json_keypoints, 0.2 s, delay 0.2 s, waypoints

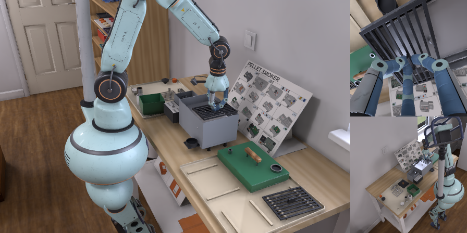R 375 -129 183, 2 4 -100, 82 57 3, 1, tips 0 -7 146, 10 7 147, -6 2 145. Base. Camera -236 -1088 786, 36 79 -50, 91 -41 -1
{"arm": {"points": [372.9, -133.8, 303.2, 366.4, -135.3, 182.9, 383.2, -123.5, 183.6], "thumb": [0.0, -6.5, 145.7], "index": [10.0, 7.0, 146.5], "middle": [-6.0, 1.7, 144.5]}, "base": [0.0, 0.0, 0.000]}

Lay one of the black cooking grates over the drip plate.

{"arm": {"points": [373.3, -132.6, 283.2, 358.3, -139.8, 162.5, 392.5, -115.8, 164.1], "thumb": [0.0, 14.4, 131.8], "index": [-18.5, -10.9, 123.7], "middle": [19.0, -10.9, 124.6]}, "base": [0.4, -0.5, 0.000]}
